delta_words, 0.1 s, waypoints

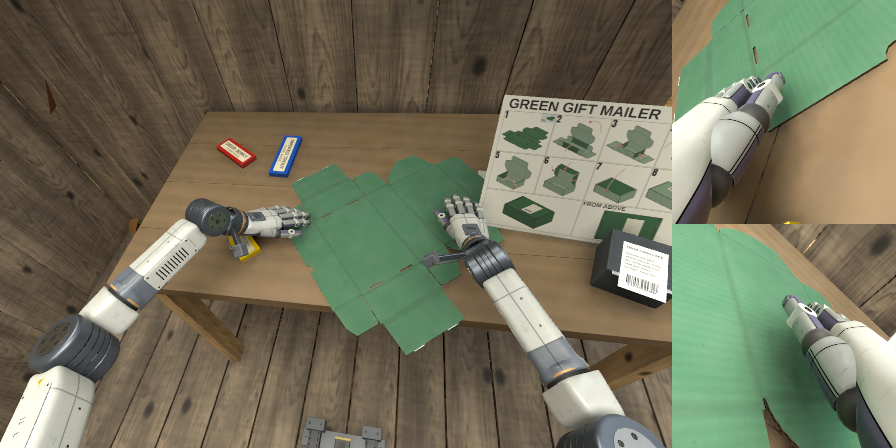R 219 751 498, 2 95 32, 3 -32 95, 29, tips 56 104 74, 27 144 97, 5 153 102, -18 145 97, -40 124 83. L -233 750 512, 0 100 3, -82 1 -57, 33, tips 55 -104 74, 28 -145 95, 6 -158 96, -17 -146 96, -40 -123 85. Base. Camera 1533, -8 80 60, 100 10 0

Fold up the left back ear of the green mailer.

R right 14 down 4 away 2 tipnear 1 cw 1t500499501m500499500r500501500l495499501 L left 25 down 25 near 5 tipnear 5 ccw 1 tipleft 4 close 15t500500500i497508508m497522521r499511511l500500499 B499500500
